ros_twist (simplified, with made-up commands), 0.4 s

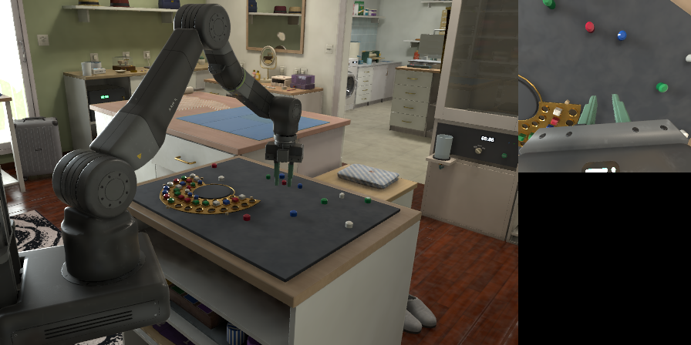R 607 264 67, -1 0 -100, 82 -58 -1, 28. Base. Camera 40 -846 533, 38 86 -33, 92 -39 2

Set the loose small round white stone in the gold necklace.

twist: {linear: {x: 0.222, y: -0.072, z: -0.017}, angular: {x: 0.00, y: 0.01, z: -0.21}}
gripper: {position: 0.028}
cmd_vel: {linear: {x: 0.000, y: 0.000}, angular: {z: 0.000}}
